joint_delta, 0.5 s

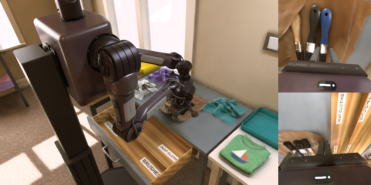R joints -3 -6 -10 99 74 -103 -153, 392 -142 863, 0 33 -94, -100 0 0, 2. L joints 52 -15 -31 19 -40 -65 -16, 574 -39 831, 0 -1 -100, 100 9 0, 33. Torso joints 847. Base. Camera -178 -685 1613, 45 67 -59, 78 -61 -10

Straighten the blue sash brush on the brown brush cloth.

R500500500500500500500502 L510485504450554525448500 B500500500
